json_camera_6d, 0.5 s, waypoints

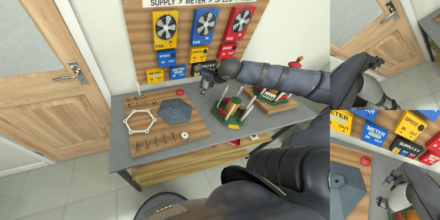R 188 -96 634, -14 64 76, 8 -76 65, 14, tips 16 27 125, 15 68 126, 6 43 72, -10 40 66, -22 40 58. L -462 94 293, 0 65 76, 41 69 -59, 96, tips 15 12 123, 21 -106 124, 4 -106 125, -13 -107 122, -28 -104 102. Base. Camera 596, 0 -65 -76
{"right": {"position": [0.188, -0.096, 0.634], "rotation": [-0.988, -0.147, -0.056, 0.075, -0.757, 0.650], "gripper": 0.014, "thumb": [0.016, 0.027, 0.125], "index": [0.015, 0.068, 0.126], "middle": [0.006, 0.043, 0.072], "ring": [-0.010, 0.040, 0.066], "little": [-0.022, 0.040, 0.058]}, "left": {"position": [-0.462, 0.094, 0.293], "rotation": [0.911, -0.312, 0.269, 0.412, 0.691, -0.594], "gripper": 0.096, "thumb": [0.015, 0.012, 0.123], "index": [0.021, -0.106, 0.124], "middle": [0.004, -0.106, 0.125], "ring": [-0.013, -0.107, 0.122], "little": [-0.028, -0.104, 0.102]}, "base": [0.000, 0.000, 0.000]}

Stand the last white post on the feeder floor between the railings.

{"right": {"position": [0.002, -0.148, 0.686], "rotation": [-0.941, -0.325, 0.099, 0.313, -0.720, 0.619], "gripper": 0.014, "thumb": [0.016, 0.026, 0.125], "index": [0.016, 0.067, 0.126], "middle": [0.006, 0.044, 0.074], "ring": [-0.010, 0.040, 0.066], "little": [-0.021, 0.039, 0.059]}, "left": {"position": [-0.462, 0.094, 0.293], "rotation": [0.911, -0.312, 0.268, 0.411, 0.691, -0.594], "gripper": 0.096, "thumb": [0.015, 0.012, 0.123], "index": [0.021, -0.106, 0.124], "middle": [0.004, -0.106, 0.125], "ring": [-0.013, -0.107, 0.122], "little": [-0.028, -0.104, 0.102]}, "base": [0.000, 0.000, 0.000]}
